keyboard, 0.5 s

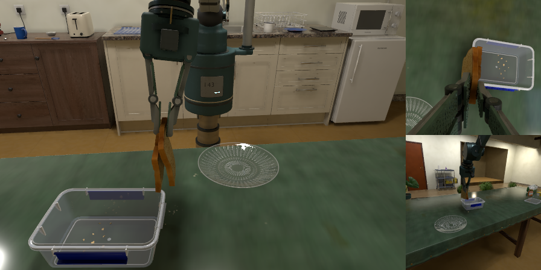R -81 255 525, -8 93 -35, -99 -12 -9, 13. Camera 491, 0 47 88, 100 0 0

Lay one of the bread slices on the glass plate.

> d63 f29 w98 k1 q7 j7 x1
